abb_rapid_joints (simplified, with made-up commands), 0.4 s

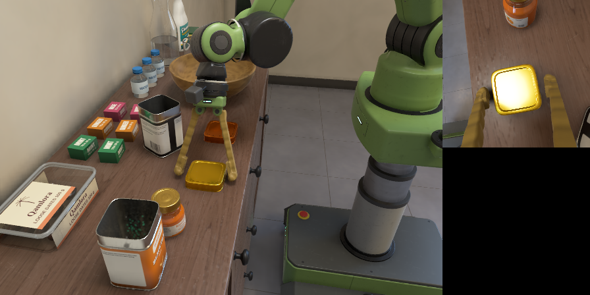R joints -33 27 148 20 77 -59, 521 419 15, -1 41 -91, 100 0 0, 96. Torso joints 191. Camera 387 951 462, 15 -80 -57, -98 -18 0
MoveAbsJ [-33.4,26.6,147.7,20.3,76.5,-59.4], v10, fine, tool0;
g_MoveTo 95.7;
Set_torso [191.4];

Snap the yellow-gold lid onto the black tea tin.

MoveAbsJ [-33.4,26.7,147.6,20.3,76.5,-59.4], v10, fine, tool0;
g_MoveTo 43.7;
